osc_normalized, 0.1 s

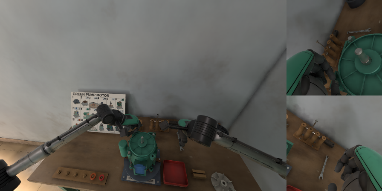R 398 -124 263, 0 -1 -100, 100 -9 0, 12, tips 17 28 106, 17 66 108, 6 43 74, -10 40 66, -21 39 60. L 437 101 214, 1 -1 -100, -71 71 -1, 1, tips 19 -36 105, 19 -58 108, 6 -44 70, -9 -41 62, -22 -41 56. Base. Camera 98 10 693, 82 9 -57, 11 -99 0

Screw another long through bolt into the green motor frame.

[0.000, 0.000, 0.000, 0.000, 0.000, 0.000, 0.74, 0.000, 0.000, 0.000, 0.000, 0.000, 0.000, 0.000, 0.000, 0.000, 0.000, 0.000, 0.000, 0.000, 0.000, 0.000, 0.000, 0.000, 0.000, 0.000, 0.000, 0.000, 1.00, -0.010, -0.004, -0.004, 0.002, 0.011, -0.004, 0.000, 0.000, 0.000, 0.000, 0.000, 0.000, 0.000, 0.000, 0.000, 0.000, 0.000, 0.000]
